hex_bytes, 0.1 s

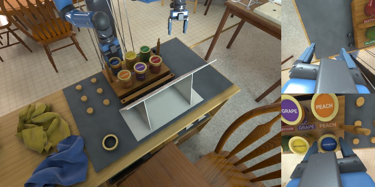R -164 595 602, 13 98 -16, -80 0 -60, 71. L 206 582 834, 3 97 -26, -99 0 -12, 84. Base. Camera 723, -3 84 55, 100 4 0

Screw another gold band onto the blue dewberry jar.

8008008008008008001B58008008008008008001AB800800800
